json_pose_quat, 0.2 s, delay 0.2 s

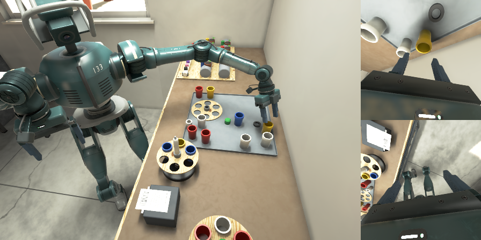R 398 -123 333, 0 0 -100, 0 -100 0, 110. L 470 687 114, 43 2 -90, -7 100 -1, 58. Base. Camera 905 37 777, -66 30 -69, 46 88 -6
{"right": {"position": [0.398, -0.123, 0.333], "rotation": [0.000, -1.000, 0.000, 0.000], "gripper": 0.110}, "left": {"position": [0.470, 0.687, 0.114], "rotation": [0.223, -0.035, 0.974, 0.003], "gripper": 0.058}, "base": [0.000, 0.000, 0.000]}

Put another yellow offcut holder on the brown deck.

{"left": {"position": [0.471, 0.689, 0.106], "rotation": [0.221, -0.038, 0.975, 0.005]}}
